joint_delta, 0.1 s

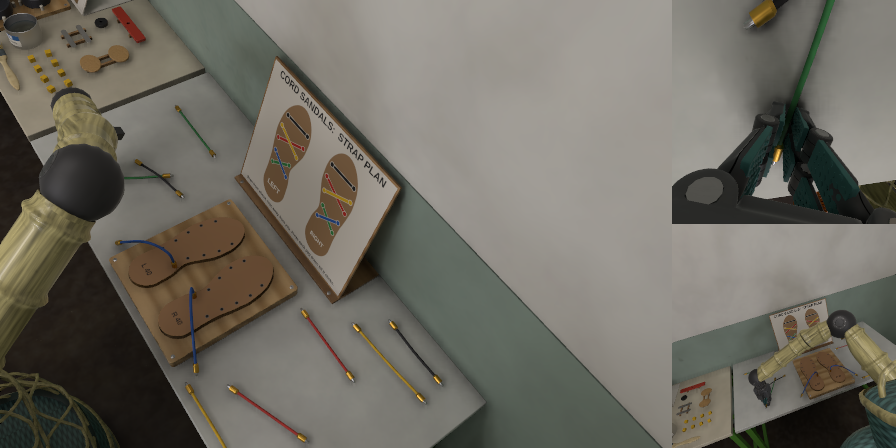R joints 125 -12 61 93 -52 -57 111, 561 333 19, 0 1 -100, -44 -90 -1, 10. Torso joints 519. Base. Camera 456 -715 1206, 37 43 -82, 83 -55 8

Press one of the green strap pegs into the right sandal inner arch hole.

R509504502500510495507490
